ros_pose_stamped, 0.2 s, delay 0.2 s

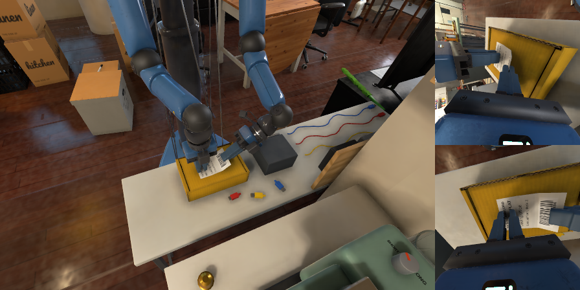R 495 -119 76, 0 0 -100, 0 100 0, 12. L 496 -31 89, 0 -82 -57, 0 57 -82, 0. Base. Camera 884 -230 683, -58 25 -77, 38 93 2
right_pose: {position: {x: 0.4949, y: -0.1191, z: 0.0765}, orientation: {x: 0.002, y: 1.000, z: 0.000, w: 0.001}}
right_gripper: {position: 0.0120}
left_pose: {position: {x: 0.4959, y: -0.0310, z: 0.0890}, orientation: {x: 0.002, y: 0.887, z: -0.461, w: 0.000}}
left_gripper: {position: 0.0003}
base: {forward: 0.0000, left: 0.0000, turn_left: 0.000}

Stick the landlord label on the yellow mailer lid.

right_pose: {position: {x: 0.4950, y: -0.1193, z: 0.0723}, orientation: {x: 0.002, y: 1.000, z: 0.001, w: -0.001}}
left_pose: {position: {x: 0.4961, y: -0.0309, z: 0.0879}, orientation: {x: 0.002, y: 0.887, z: -0.461, w: -0.001}}
left_gripper: {position: 0.0143}
base: {forward: 0.0000, left: 0.0001, turn_left: 0.000}
